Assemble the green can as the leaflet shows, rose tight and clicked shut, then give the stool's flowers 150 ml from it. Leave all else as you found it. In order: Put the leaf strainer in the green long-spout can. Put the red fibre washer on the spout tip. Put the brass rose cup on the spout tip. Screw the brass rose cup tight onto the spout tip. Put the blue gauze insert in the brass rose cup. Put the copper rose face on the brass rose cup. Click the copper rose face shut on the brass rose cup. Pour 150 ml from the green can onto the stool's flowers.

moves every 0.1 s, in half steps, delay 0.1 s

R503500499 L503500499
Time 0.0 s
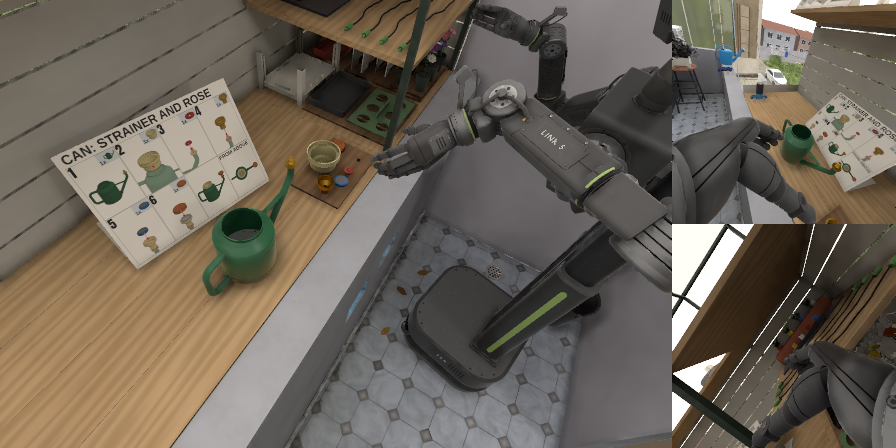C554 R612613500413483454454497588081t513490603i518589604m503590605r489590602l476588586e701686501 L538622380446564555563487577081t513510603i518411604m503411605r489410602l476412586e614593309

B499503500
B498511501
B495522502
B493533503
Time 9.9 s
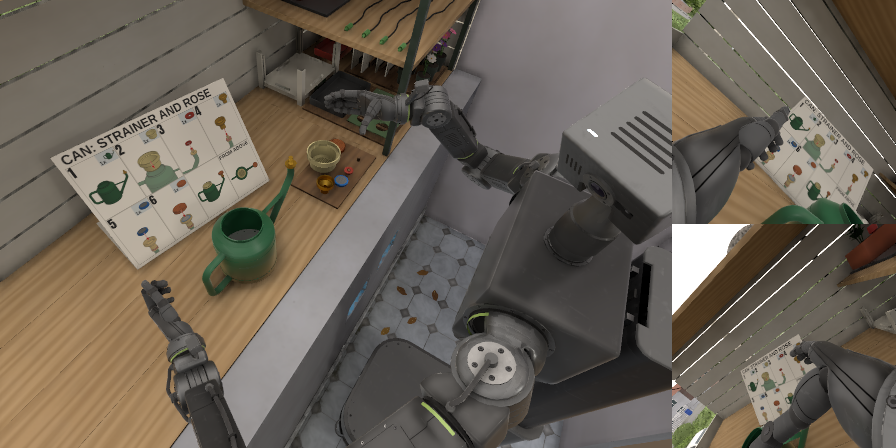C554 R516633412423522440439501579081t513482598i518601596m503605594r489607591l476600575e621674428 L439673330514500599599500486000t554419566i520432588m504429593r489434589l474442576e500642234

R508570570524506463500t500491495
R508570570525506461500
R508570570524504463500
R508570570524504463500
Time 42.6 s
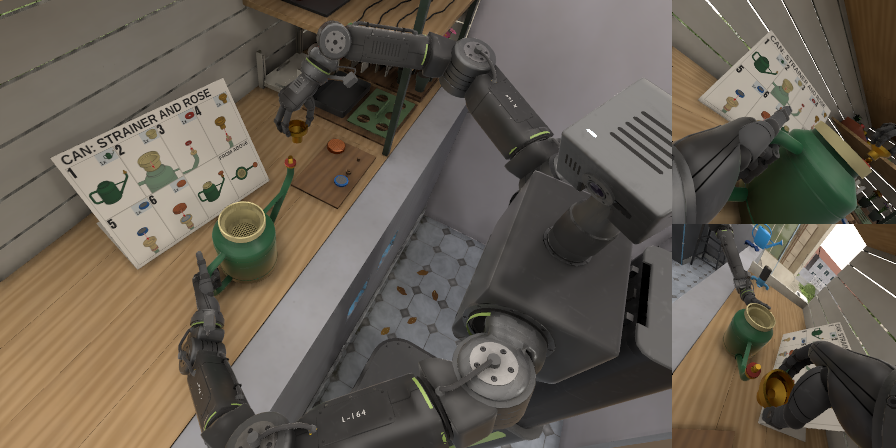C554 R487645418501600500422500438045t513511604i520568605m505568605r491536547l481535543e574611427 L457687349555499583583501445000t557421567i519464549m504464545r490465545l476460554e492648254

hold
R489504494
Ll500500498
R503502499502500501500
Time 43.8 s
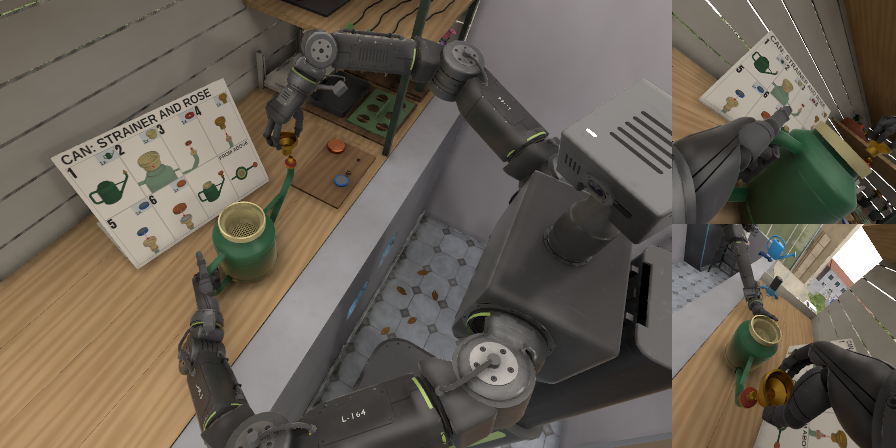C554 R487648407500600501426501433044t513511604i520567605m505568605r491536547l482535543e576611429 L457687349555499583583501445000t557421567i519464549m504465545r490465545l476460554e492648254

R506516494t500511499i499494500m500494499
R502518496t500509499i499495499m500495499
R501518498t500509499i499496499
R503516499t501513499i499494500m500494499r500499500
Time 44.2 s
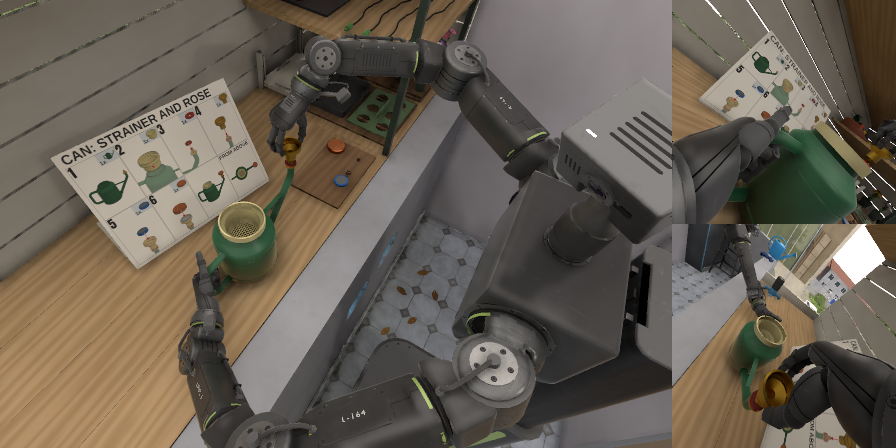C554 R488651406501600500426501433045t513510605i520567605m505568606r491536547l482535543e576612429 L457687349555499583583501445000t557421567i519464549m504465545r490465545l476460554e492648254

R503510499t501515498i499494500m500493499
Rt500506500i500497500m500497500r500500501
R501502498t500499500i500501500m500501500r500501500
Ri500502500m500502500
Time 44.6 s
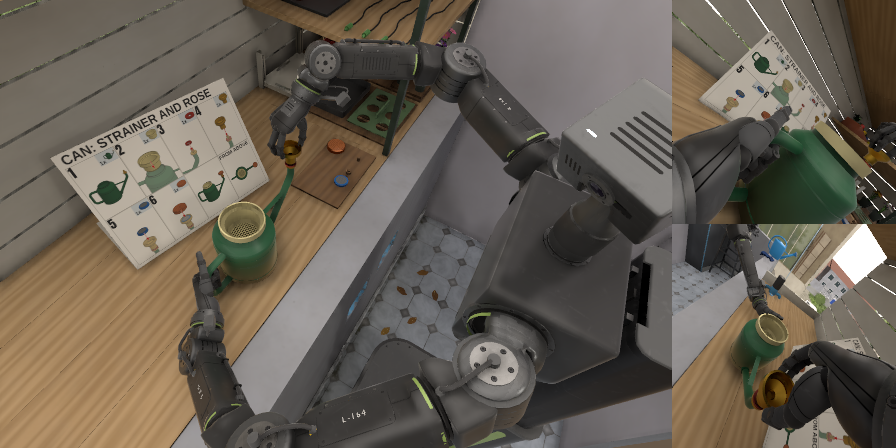C554 R488652406500600500426500433045t513509605i520567606m505567606r491536548l482535543e577613430 L457687349555499583583501445000t557421567i519464549m504465545r490465545l476460554e492648254

Rt500499500i500503500m500503500
Rt500498500i500503500m500503500
Rt500496500i500505500m500505500
Rt500494500i500506500m500506500r500498502l500499503
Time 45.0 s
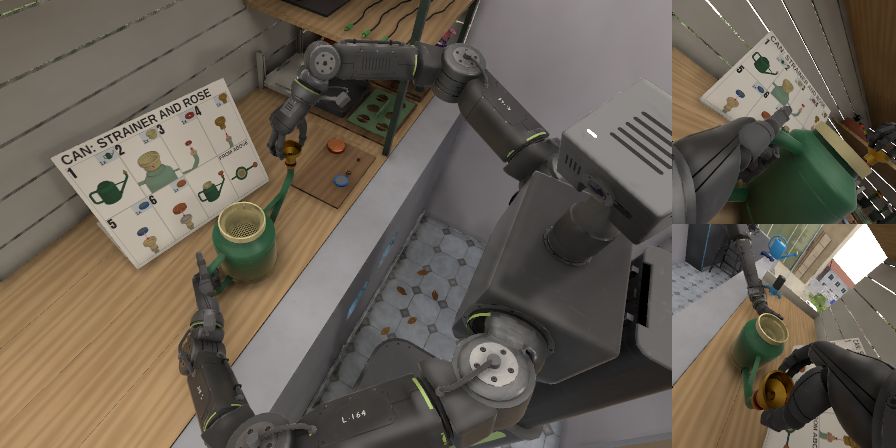C554 R488653406501600500426501433051t513507605i520570606m505571606r491536548l482535543e576613429 L457687349555499583583501445000t557421567i519464549m504465545r490465545l476460554e492648254

Rt500496500r500499503
Rr500498505l501498503
Rr500500503l500499504
Rr500500503
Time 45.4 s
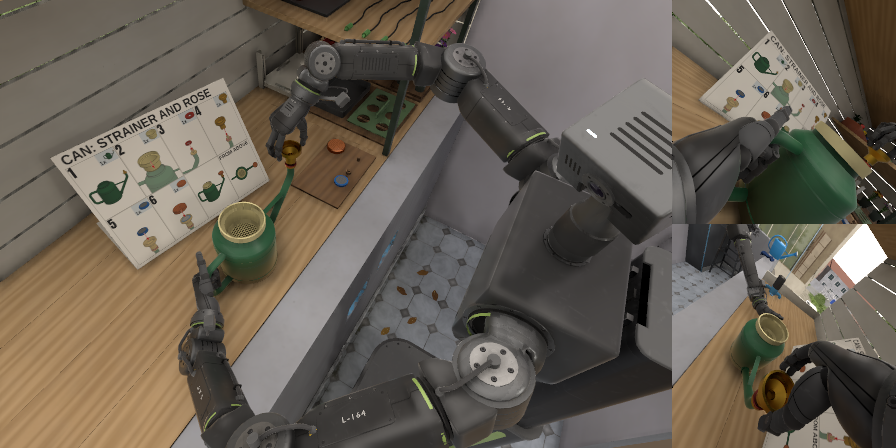C554 R488653406501600500426501433061t513502605i520575606m505576606r492534552l482533546e576613429 L457687349555499583583501445000t557421567i519464549m504465545r490465545l476460554e492648254

R504500502499498502500t500501500r500500502
R504500502499478502500l501500501
R504500502500454500500r500500501l501500501
R502502501500434500500r500500501
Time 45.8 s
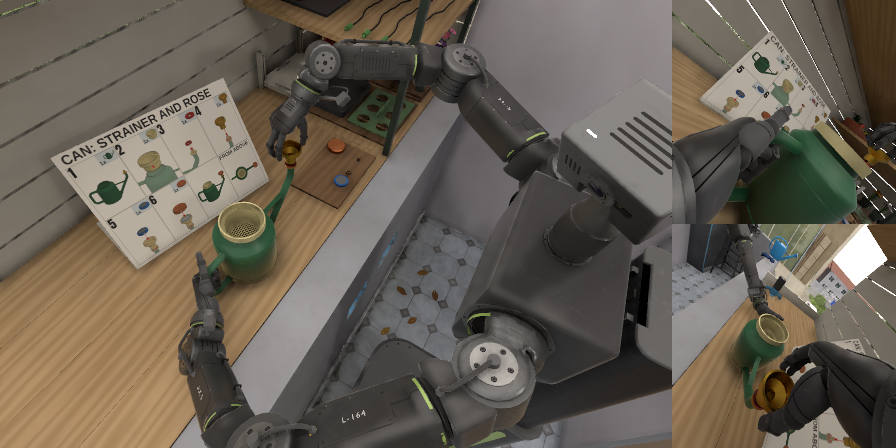C554 R488652407500600500431500428060t513503605i520575606m505576606r492534554l482533549e575615429 L457687349555499583583501445000t557421567i519464549m504465545r490465545l476460554e492648254

R501502498500426500500e440498452
R501502498500444500500r500499501
R501498498500468500500e471478469
Lr500499497
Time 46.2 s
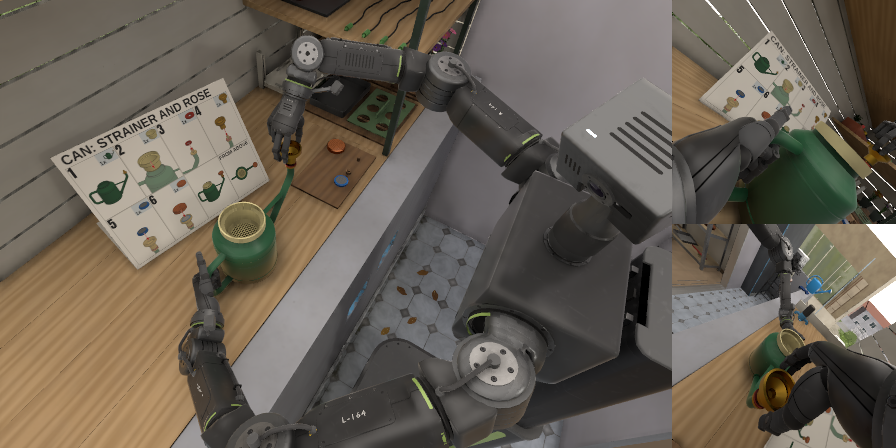C554 R488653407500600500463500407060t513503605i520576606m505576606r492534555l482533550e566614422 L457687349555499584584501445000t557421567i519464549m504465545r490465545l476460554e492648254

Rt500501500m500499500
Rt500504500i500496500m500495500
hold
Rt500504500m500495500 Ll500500498
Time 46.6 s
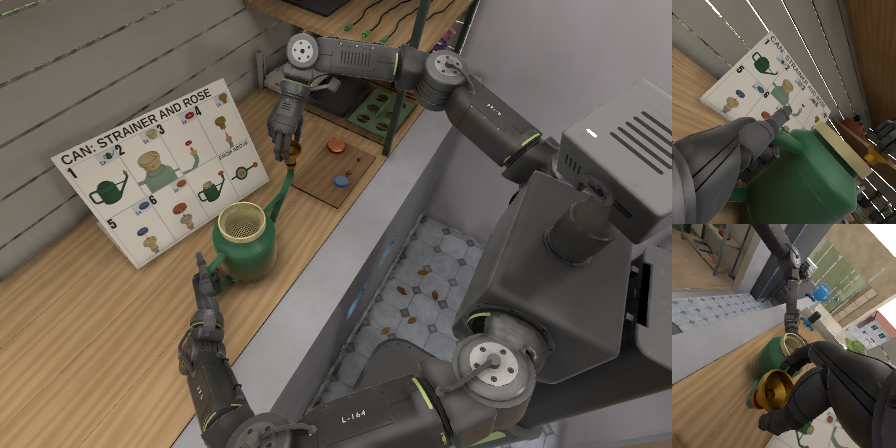C554 R488653407500600500465500406056t513505605i520574606m505573606r492534555l482533550e566613422 L457687349555499583583501445000t557421567i519464549m504465544r490465544l476460554e492648254

Rt500504500i500496500m500495500
Rt500504500i500496500
Rt500502500i500499500m500498500
Rt500515498i500494499m500493498r500500499l500500499
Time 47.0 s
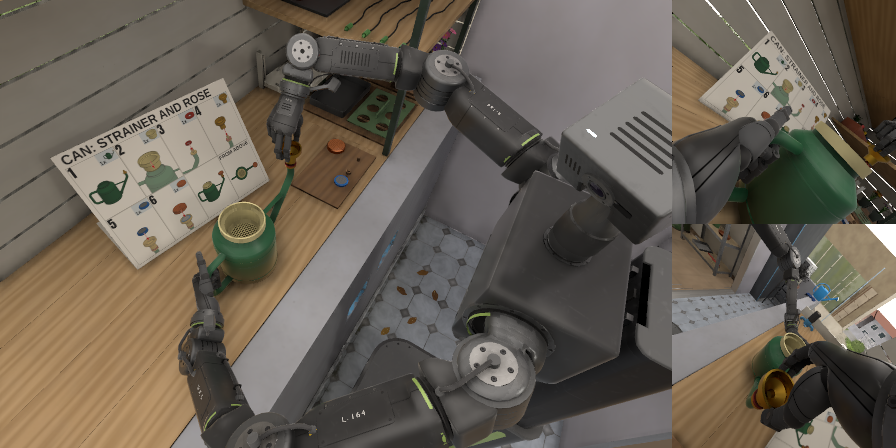C554 R488653407500600500465500406048t513509605i520569606m505569606r492534555l482533550e566613422 L457687349555499583583501445000t557421567i519464549m504465544r490465544l476461554e492648254

Rt502529494i499487498m500486496r500500497l500500498
Rt503535491i499484498m500483495l501500498
R503500499500504500500t502528493i499488498m500486496l501500498
R501500498502536501500t501522496i499489499m500487498r500500498l501500498
R501500498502580501500t501516497i499492499m500490498r500500498
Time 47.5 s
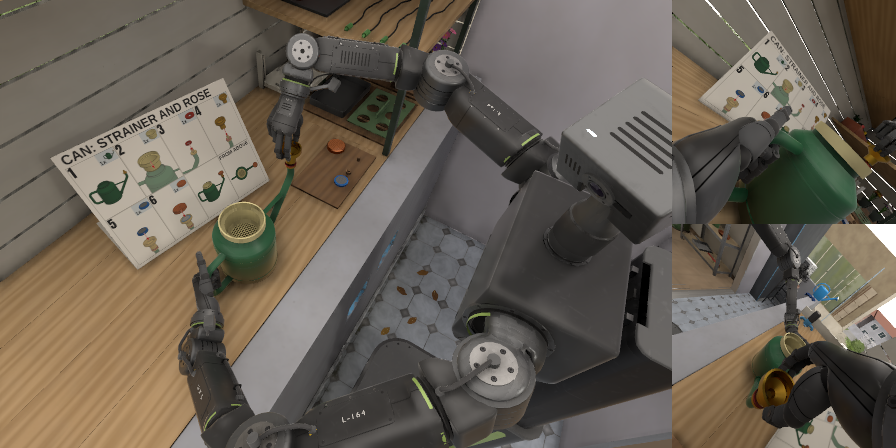C554 R488653407500600500464500407044t513511605i521568605m505568605r492534553l483533548e567613423 L457687349555499583583501445000t557421567i519464549m504465544r490465544l476461554e492648254

R503500499502614501500t501511499i499495500m500493499r500500498l500500498e584448547
R503500499499628502500t501509499i499496500m500495499r500500498l500500498
R503500499499632502500t501507500i499497500r500500498e557398494
R504500497498632504500t501506500i499498500m500496500r500501499l500501499
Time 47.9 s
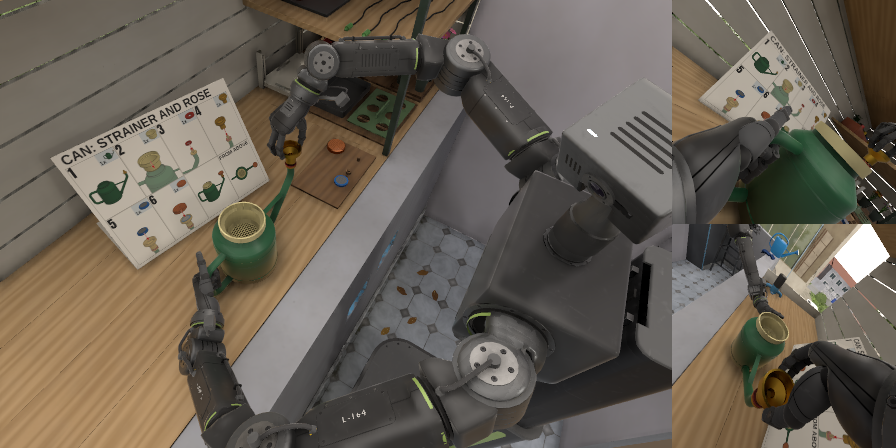C554 R488653407501600501414502448045t513510605i520568605m505567605r492533550l482533545e580602428 L457687349555499583583501445000t557421567i519464549m504465544r490465544l476461554e492648254

R504500497499630502500t501505500i499499500m500497500e505380432
R504500500499628502500r500501501l500501501e485414431
R503500499502628501500t503508499i500497499m500495499e468460446
R500500500504630502500t503510499i500496500m500494499r500501500e452502463
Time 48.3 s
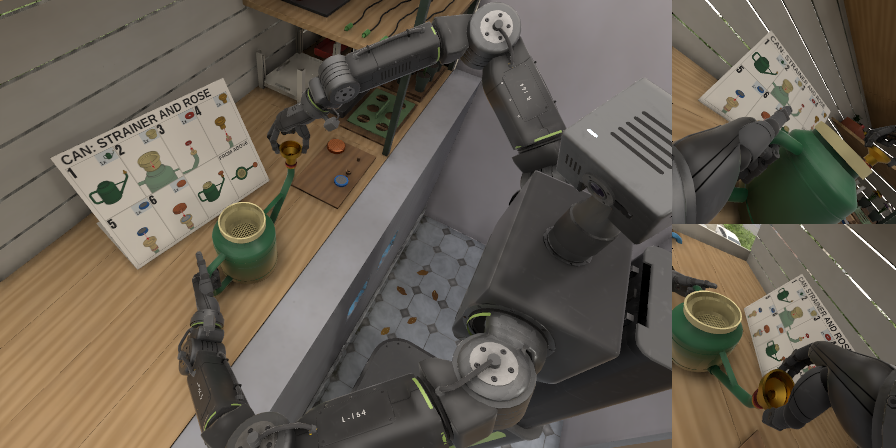C554 R488653407502600499403502523046t512510605i520568605m505568606r492534550l482534545e579586418 L457687349555499583583501445000t557421567i519464549m504465544r490465544l476461554e492648254

R500500500504632502500t503511499i499495500m500493499r500501498l500501499e435514456
R500500500504634502500t502509499i499496500m500494499
R500500500504634502500t502508500i499497500m500495499e416504412
R501502498503632499500t501506500i500498500m500496500e414498386
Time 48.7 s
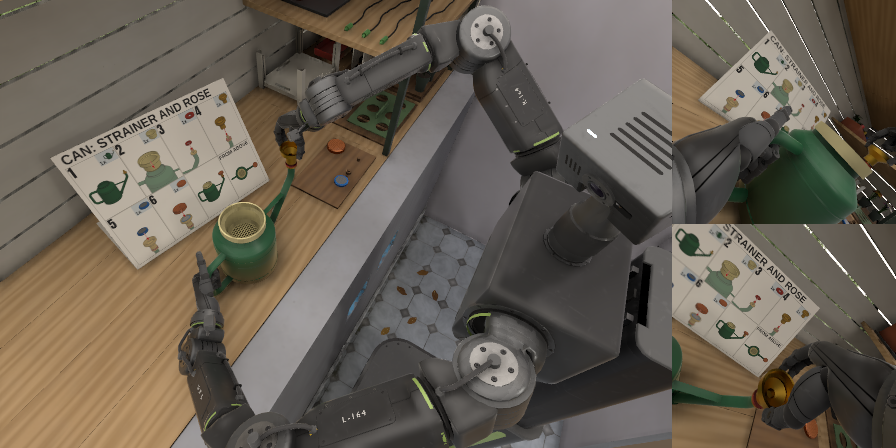C554 R488653407500600499448501585045t513510604i520568605m505567606r492535549l482535544e568587409 L457687349555499583583501445000t557421567i519464549m504465544r490465544l476461554e492648254

R499500497503602499500t501503500i500499500m500498500e433496396
R500498496503558499500t500501500i500501500m500501500
Rt501499500i500501500m500501500
Rt501498500i500502500m500501500
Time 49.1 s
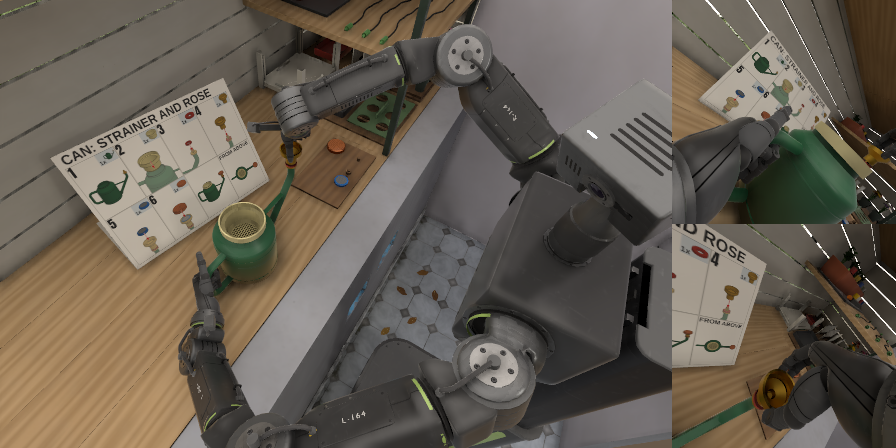C554 R488653407500600500500500600048t512509605i520569606m505569606r492535548l482535544e560587396 L457687349555499583583501445000t557421567i519464549m504465544r490465544l476461554e492648254

Rt501498500i500503500m500502500 L503502499
Rt500496500i500504500m500504500
Ri500504500m500505500r500498502l500498502
Ri500503500r500497503l500499503
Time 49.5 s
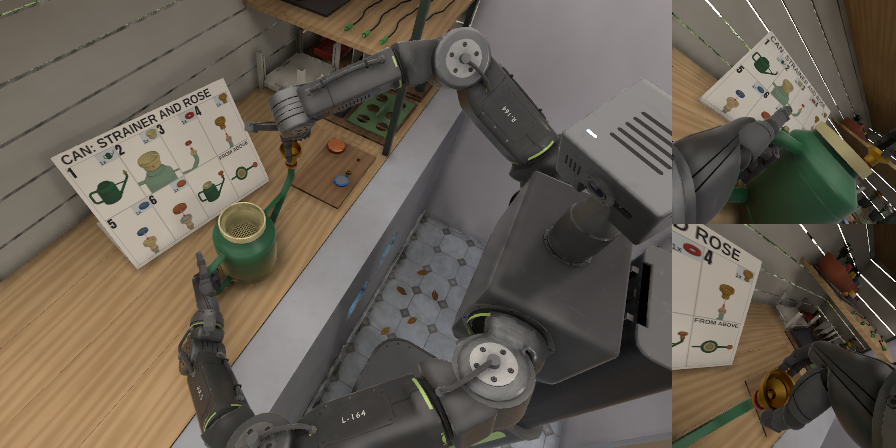C554 R488653407500600500501500600054t513506605i520572606m505572606r492535548l482535544e560587396 L457687349555499583583501445000t557421567i519464549m504465544r490465544l476461554e492648254

Rm501502499r500499505l500500503
Rl500500503
R502500501500470500500r500501503l500500501
R502502501500428500500r500500502l501499502
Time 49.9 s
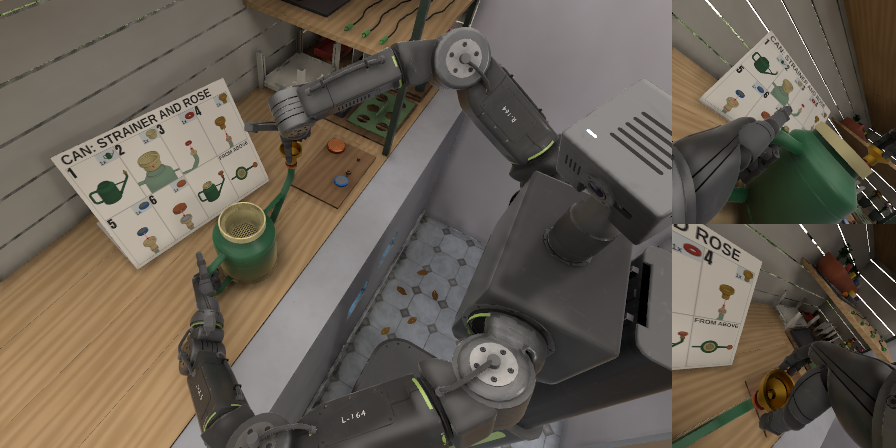C554 R488653407500600500500500600058t513504605i520574606m505574605r492534553l482534548e560587396 L457687349555499583583501445000t557421567i519464549m504465544r490465544l476461554e492648254

R504500502500390500500e568498598
R504500500500374500500l500500501
R503498499497370501500l500500501
R503498499497368501500
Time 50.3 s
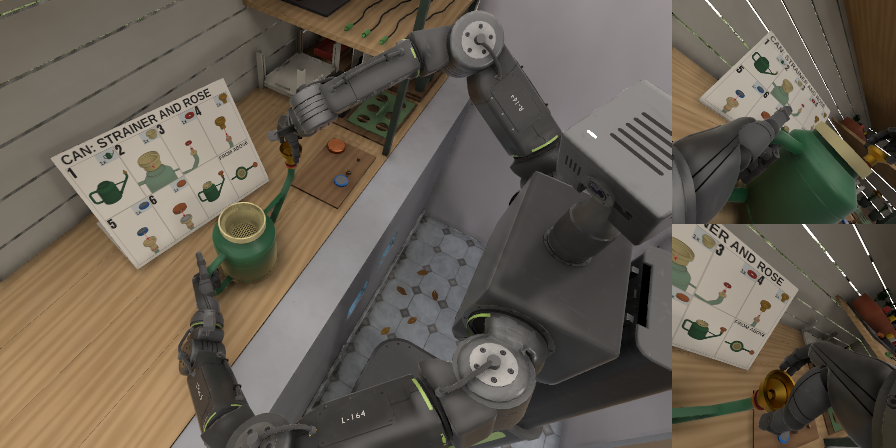C554 R488653407501600501442500581058t513504605i520574606m506575605r492534555l482533549e572587412 L457687349555499583583501445000t557421567i519464549m504465544r490465544l476461554e492648254

R503500499497368501500r500500501e566548588
R504500502499368502500
R502500501499370502500
R501498503498370504500
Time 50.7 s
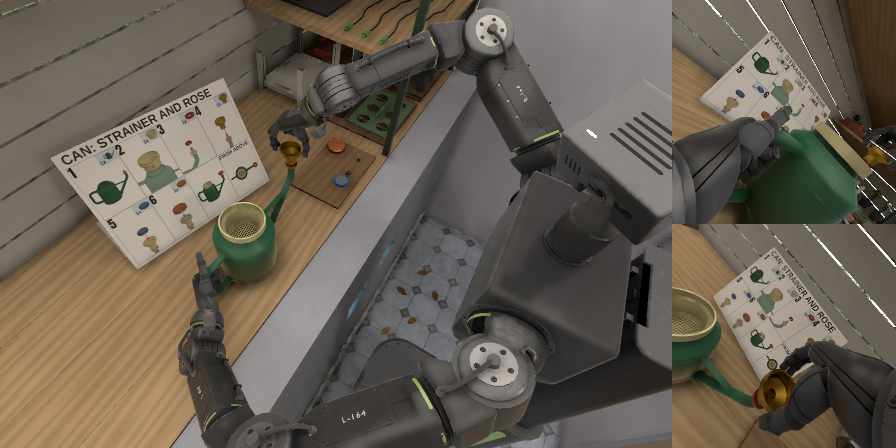C554 R488653406502600501401502515058t513504605i520574606m506575605r492533556l482533550e581597426 L457687349555499583583501445000t557421567i519464549m504465544r490465544l476461554e492648254

R501500503496370503500
R503500504496368503500e461590509
R502502501497368501500
R501502498497368501500e413548451
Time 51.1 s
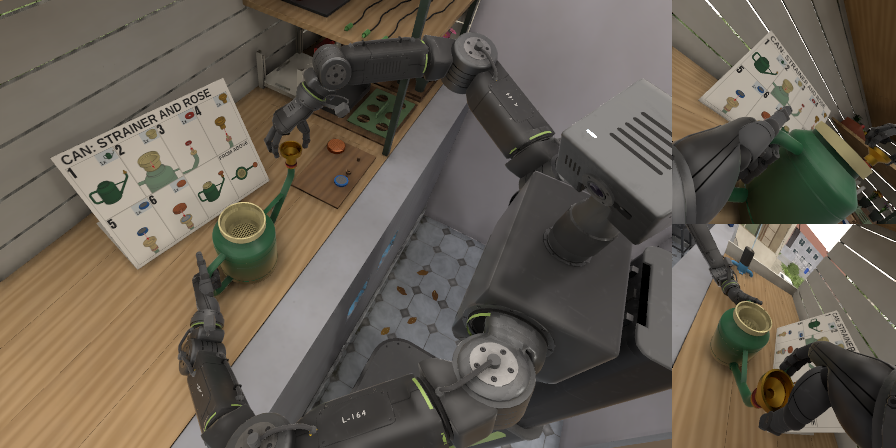C554 R488653407501600501419502442058t513504605i520574606m506575605r492534556l482533550e577612429 L457687349555499583583501445000t557421567i519464549m504465544r490465544l476461554e492648254

R502502496497398501500
R502500496497442501500
R504500497498478499500
Rt500501500m500499500
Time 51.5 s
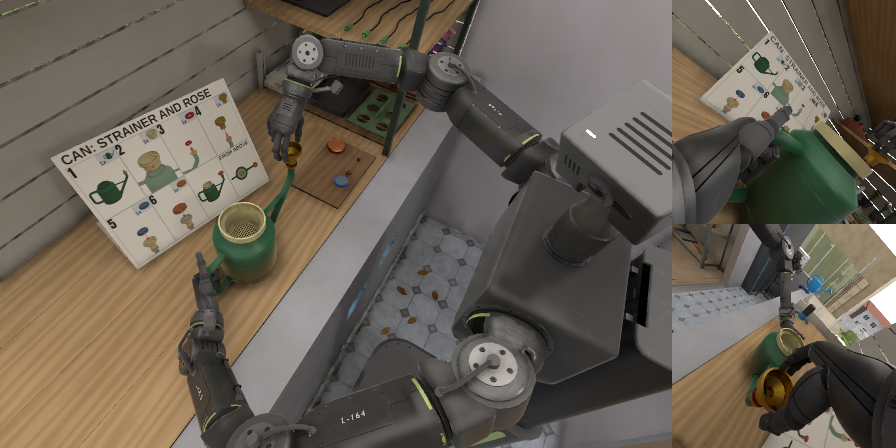C554 R488653407500600500461500408058t513504605i520574606m506575605r492534556l482533550e567616423 L457687349555499583583501445000t557421567i519464549m504465544r490465544l476461554e492648254

Rt500505500i500496500m500495500
hold
Rt500505500i500496500m500495500
Rt500501500i500499500m500499500
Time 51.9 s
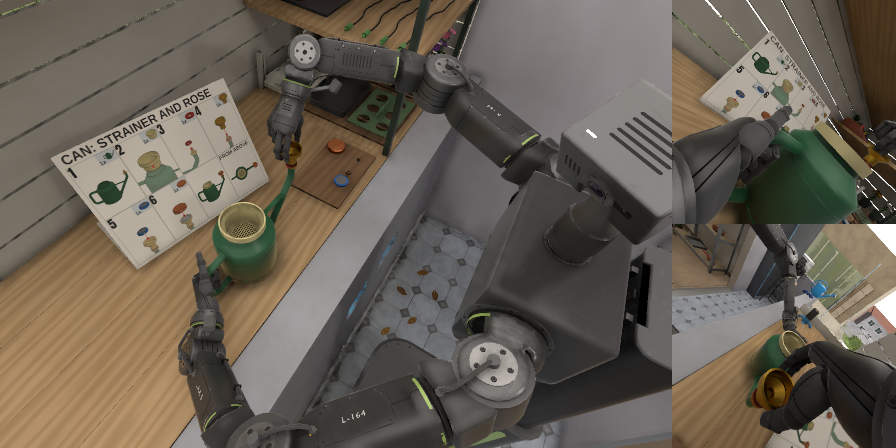C554 R488653407500600500462500408050t513508605i520571606m506570605r492534556l482533550e567616423 L457687349555499583583501445000t557421567i519464549m504465544r490465544l476461554e492648254

Rt500511499i500495499m500495499r500500499l500500499
Rt502525496i499488499m499488498r500500497l500500498
Rt503536489i499482497m499482495
R503500499499502502500t503531491i499485498m499485496l501500498
R501500498500532500500t502526494i499486498m500486497r500500498l501500498
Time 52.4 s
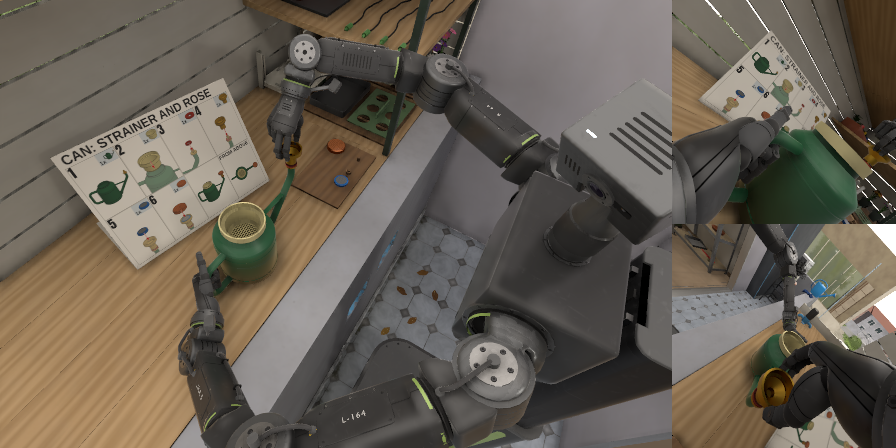C554 R488653407500600500462500408043t513512604i520568605m505567605r492533553l482533548e567616423 L457687349555499583583501445000t557421567i519464549m504465544r490465544l476461554e492648254

R501500498502574501500t501518497i499490499m501490498r500500498
R503500499502610501500t501513498i499493499m501493499r500500498l500500498e581454548
R503502499499626502500t500510499i499495500m500495500r500500498l500500498
R503502499499630502500t500508499i499496500m500497500r500500498
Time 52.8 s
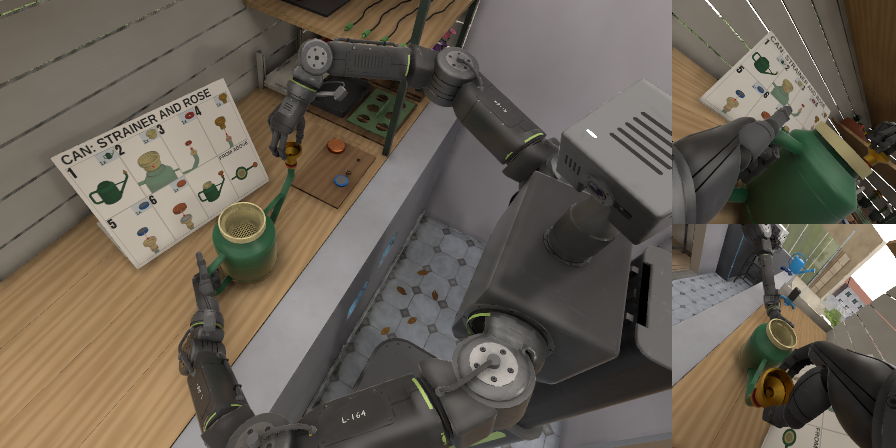C554 R488653407501600502425502433044t513511604i520568605m505567605r492533551l483533546e578610430 L457687349555499583583501445000t557421567i519464549m504465544r490465544l476461554e492648254

R502502496499630502500t500506500i499497500l500501498e532398479
R502500496499628502500t502505500i499498500m500498500r499501499l500501499
R502500496499628502500t503504500i500499500r499502500l500501500e484410441
R503500499501630503500t504505500i500499500r499501501l500500502e465446443
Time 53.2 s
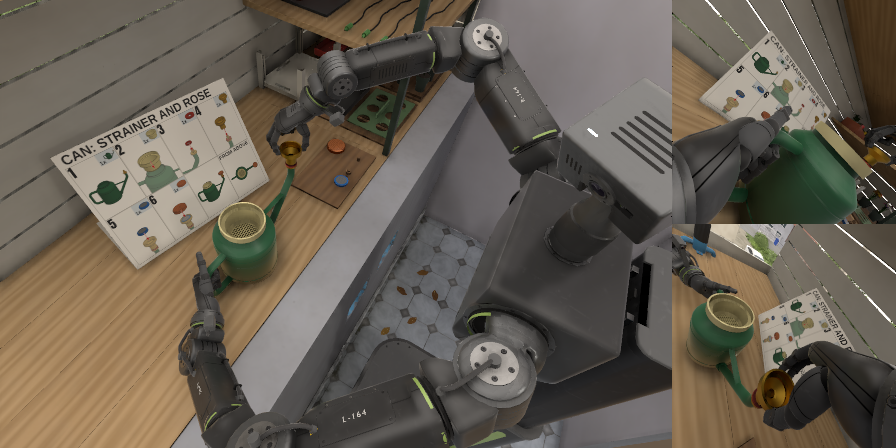C554 R488653407501600500400501505046t510509605i520568605m505567605r492534549l482534544e581593424 L457687349555499583583501445000t557421567i519464549m504465544r490465544l476461554e492648254

R500502500504632502500t504508500i500498500
R500502500504632502500t503510499i499496500m500495499l500500501
R500500500503632499500t502512499i499495500m500494499r500501498l500500498e420482412
R500500500503632499500t502511499m500495499e416492403
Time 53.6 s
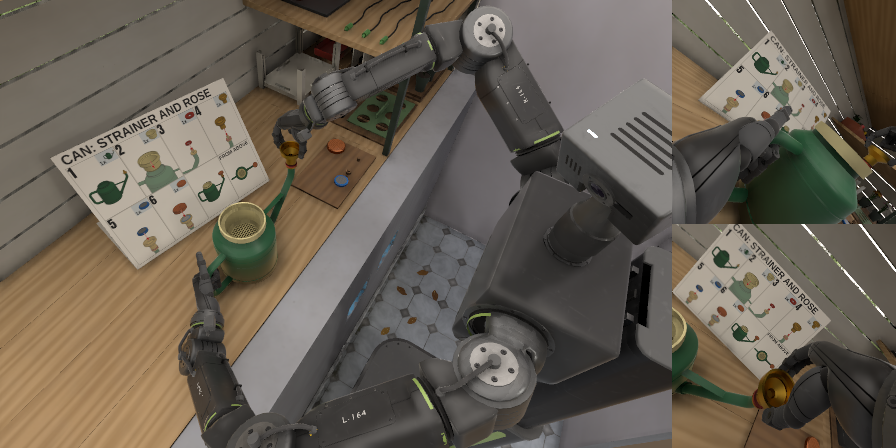C554 R488653407500600499433501574045t512510605i520568606m505568605r491534550l482534546e571588413 L457687349555499583583501445000t557421567i519464549m504465544r490465544l476461554e492648254

R500502500504630497500t502509499i500496499e415494384
R501500498503600499500t501504500i500499500m500498500r500500501l500500501e432494393 Ll500500498
R499500497503558499500t500501500i500501500m500501500
Rt500499500i500502500m500502500
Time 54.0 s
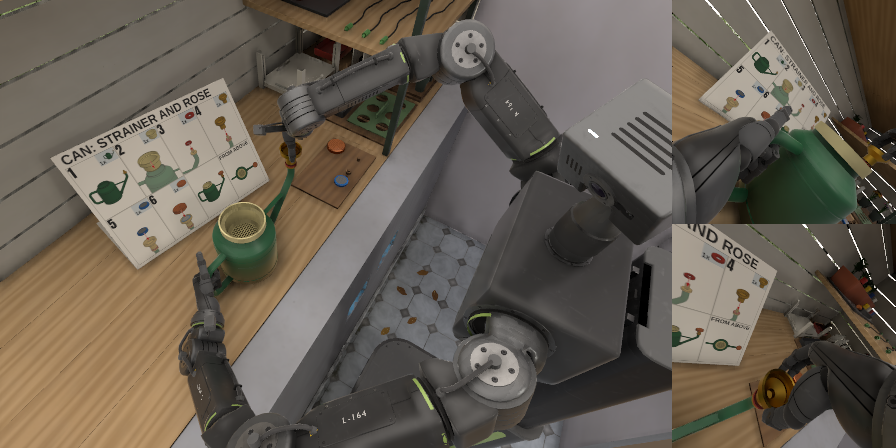C554 R488653407500600499496501600046t512509604i520568605m505568605r491535549l482534545e560587397 L457687349555499583583501445000t557421567i519464549m504465544r490465544l476461554e492648254

Rt501498500i500502500m500502500
Rt501498500i500503500m500502500
R503500499t501496500i500504500m500504500
Rt501496500i500504500m500505500r500499502l500500501
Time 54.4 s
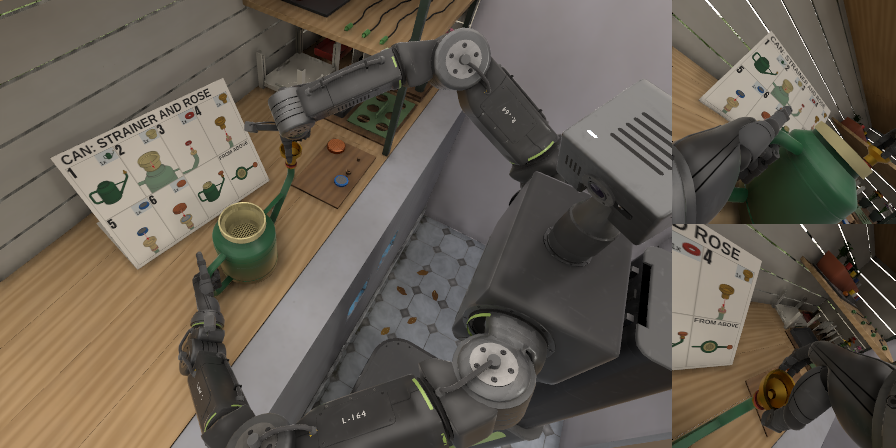C554 R488653407500600500501500600052t512507604i520572605m505571605r491535550l482534545e559587395 L457687349555499584584501445000t557421567i519464549m504465544r490465544l476461554e492648254

Rr500498503
Rt500499500l500500501
Rr500499502l500500501
Rr500500502l500500501
Rl500500501
Rr500501502l501499503
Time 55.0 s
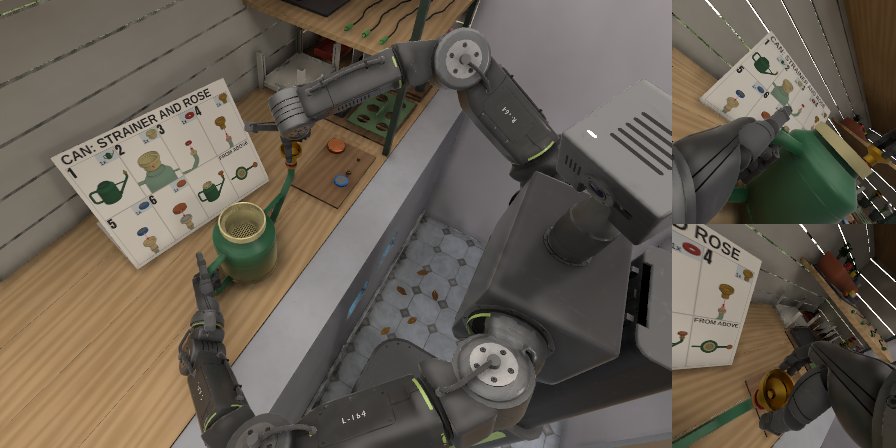C554 R488653407500600500501500600058t513504604i520574605m505575605r491533554l481534547e559587395 L457687349555499584584501445000t557421567i519464549m504465544r490465544l476461554e492648254

hold
hold
R502500501500456500500
R502502501500412500500e553488571
